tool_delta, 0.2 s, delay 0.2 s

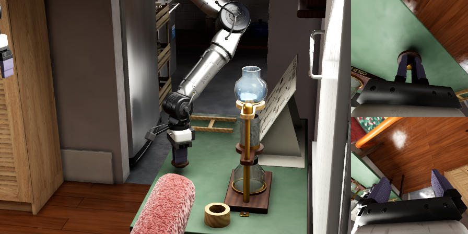R -532 466 1598, 0 100 0, -90 0 45, 94. L -8 791 1682, 1 100 -1, -31 1 95, 14. Base. Camera 845, -1 36 93, 100 3 0

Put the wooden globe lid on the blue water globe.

R500500500 L490471411500500500492 B500500500
